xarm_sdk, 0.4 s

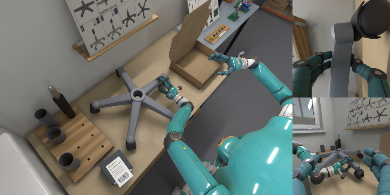R 431 -348 272, 58 81 8, 81 -58 0, 95, tips 0 -57 146, 12 55 147, -12 55 147. L 645 -156 100, 100 -8 2, 3 14 -99, 28, tips 0 20 146, 12 -24 145, -12 -26 145. Base. Camera 311 385 943, 31 -41 -86, -73 -68 6
right.set_servo_cartesian([431.4, -347.5, 272.5, -1.0, -85.3, -124.8])
right.set_gripper_position(638)
right.move_thumb(0.0, -56.6, 145.5)
right.move_index(11.5, 55.1, 146.9)
right.move_middle(-11.5, 55.2, 147.0)
left.set_servo_cartesian([644.9, -156.4, 99.9, -89.1, 8.0, -94.4])
left.set_gripper_position(188)
left.move_thumb(0.0, 20.2, 145.7)
left.move_index(11.5, -23.8, 145.2)
left.move_middle(-11.5, -25.5, 145.0)
base.move(0.0, 0.0, 0.0)

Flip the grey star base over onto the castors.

right.set_servo_cartesian([431.2, -347.2, 272.6, -1.2, -85.3, -124.6])
right.set_gripper_position(641)
right.move_thumb(0.0, -56.7, 145.7)
right.move_index(11.5, 55.5, 146.8)
right.move_middle(-11.5, 55.5, 147.1)
left.set_servo_cartesian([648.8, -156.0, 88.6, -92.2, 8.7, -94.9])
left.set_gripper_position(89)
left.move_thumb(0.0, -17.4, 123.6)
left.move_index(11.5, -1.0, 136.3)
left.move_middle(-11.5, -1.0, 136.1)
base.move(0.0, -0.1, 0.0)
